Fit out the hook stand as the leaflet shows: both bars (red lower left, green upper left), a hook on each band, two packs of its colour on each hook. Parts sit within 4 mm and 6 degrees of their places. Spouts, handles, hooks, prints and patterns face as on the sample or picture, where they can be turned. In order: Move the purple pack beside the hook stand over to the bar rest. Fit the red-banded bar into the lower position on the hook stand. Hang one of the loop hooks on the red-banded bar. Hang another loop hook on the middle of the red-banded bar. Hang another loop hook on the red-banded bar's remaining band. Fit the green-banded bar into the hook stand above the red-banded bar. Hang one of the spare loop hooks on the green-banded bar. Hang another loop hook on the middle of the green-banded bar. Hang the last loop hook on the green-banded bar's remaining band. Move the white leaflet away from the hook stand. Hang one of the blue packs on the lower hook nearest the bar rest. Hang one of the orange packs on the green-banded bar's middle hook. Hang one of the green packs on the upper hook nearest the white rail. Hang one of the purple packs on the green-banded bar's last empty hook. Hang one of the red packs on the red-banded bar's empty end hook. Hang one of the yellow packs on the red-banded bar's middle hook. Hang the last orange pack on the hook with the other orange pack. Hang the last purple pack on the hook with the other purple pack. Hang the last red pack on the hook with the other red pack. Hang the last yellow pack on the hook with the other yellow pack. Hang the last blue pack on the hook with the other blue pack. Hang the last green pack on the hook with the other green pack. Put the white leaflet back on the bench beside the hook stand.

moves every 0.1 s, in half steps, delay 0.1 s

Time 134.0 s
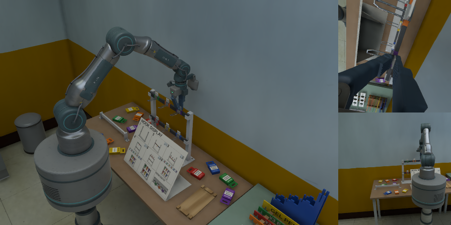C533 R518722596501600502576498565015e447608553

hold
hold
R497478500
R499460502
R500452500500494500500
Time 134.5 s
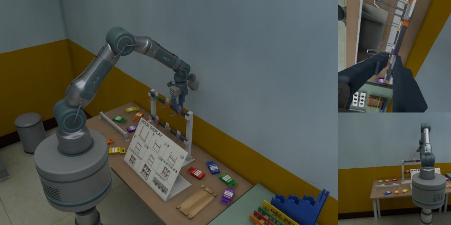C533 R518721596501600502576498565016e447607553

R500460497500484503500
R498468490499468507500
R497474483499452510503
R494476479501440513500
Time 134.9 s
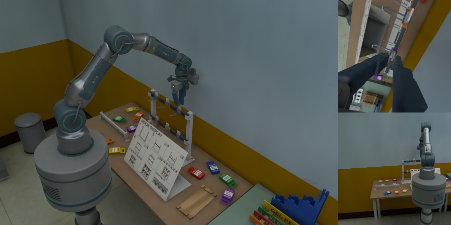C533 R518713596499600502567499574016e445606551

R492478476502436513503
R494480474504434514500
R493480475505434515500
R494480475509434516500
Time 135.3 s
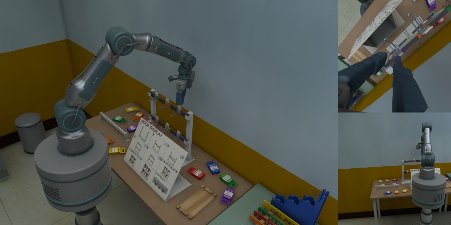C533 R518709591489599500528503596020e447606550

R494480475511434516503
R493480472513436515500
R492480475513436515500
R491480476515436515500
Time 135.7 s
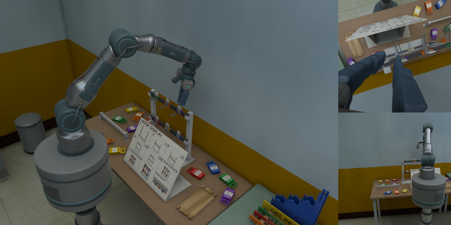C533 R517705586478598499481496598023e451608548

R491480476518436516500
R492480474521438517500
R493480474522438517503
R493480474524438518500
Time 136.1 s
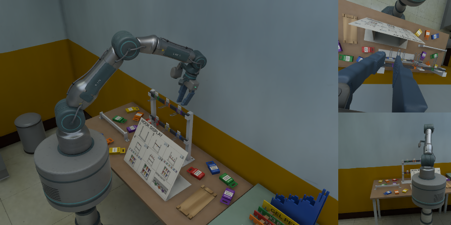C533 R516701581468595499441481578023e454610546

R492480477526440517500
R493480476528444515500
R492482477526448513500
R493486483519460509500
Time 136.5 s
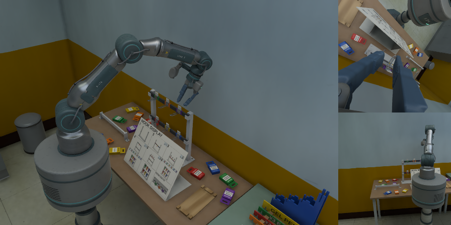C533 R515698576457590500418461541026e457613544

R495490489512474507500
R495492495
hold
R496498499500500500500
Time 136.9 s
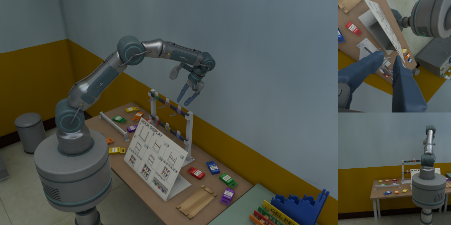C533 R515696573453588500414453519026e459614543

hold
hold
B500501500
R496496501 B498510500
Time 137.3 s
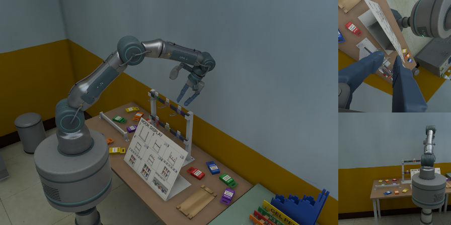C533 R515696573452588500414453519026e459614543

B495524500
B491537500
B490541501
B492535501
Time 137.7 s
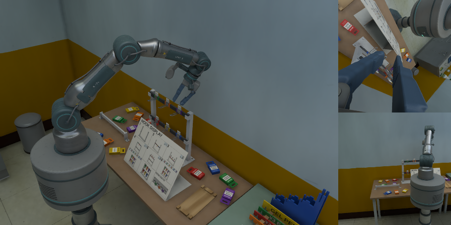C533 R507696576452588500414453519026e450613545

B496520500
hold
hold
hold
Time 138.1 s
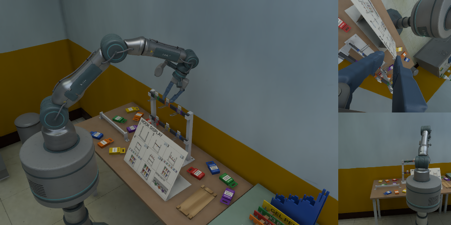C533 R496696579453588500413454519026e441614548

hold
hold
hold
hold
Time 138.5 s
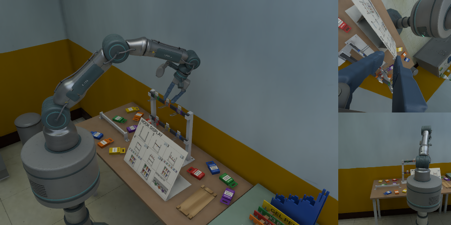C533 R497696579452588500414453519026e441614548

R499512494502494502500
R500528486507488505500
R502554477513480508500
R506574469520474512500
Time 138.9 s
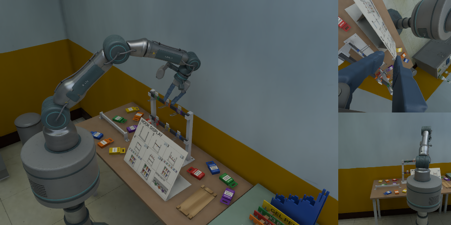C533 R498699578451587500414452515026e443616548

R505594463527466512500
R503602464530462511500
R497598474534460509500
R491588487533460507500
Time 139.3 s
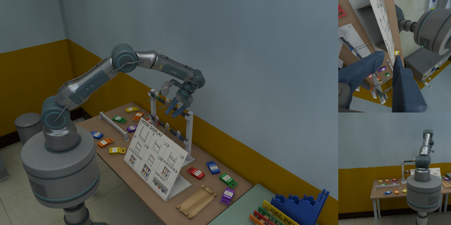C533 R499717571443582503418444486026e452626546

R486572502530464505500
R481556512526468502500
R481536513519476500500
R484522507511486500500
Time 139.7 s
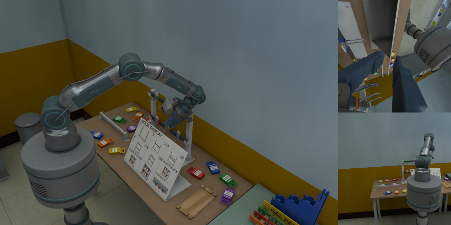C533 R497734571438579505429447453026e457635546

R488510501504494500500
hold
hold
hold
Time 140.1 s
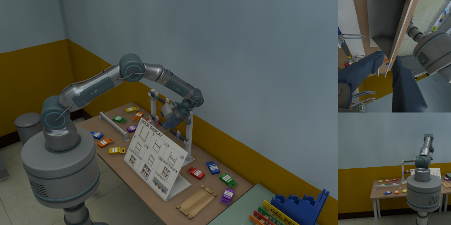C533 R496737572438578505433450446026e458636547

hold
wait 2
R489514495
R482530491501498498500
R476540486
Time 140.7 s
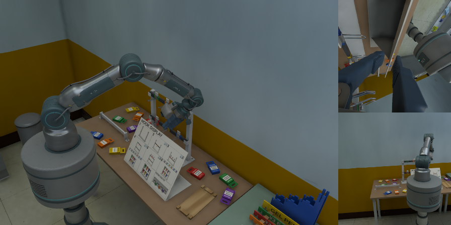C533 R495738572438578505433450446026e458636547

R476540486
R479538488
R485532490
R486526491
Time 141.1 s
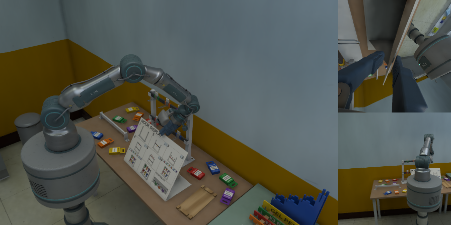C533 R491747569438579504433450445026e459637547

R488520492
R492510494
hold
R498498499
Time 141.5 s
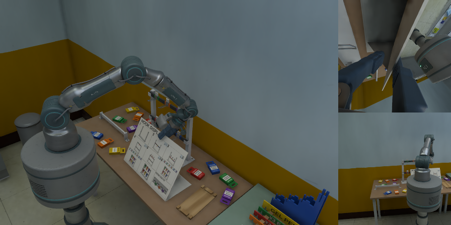C533 R489752568438579504433450445026e459639546

R497498501501500498473
hold
hold
hold
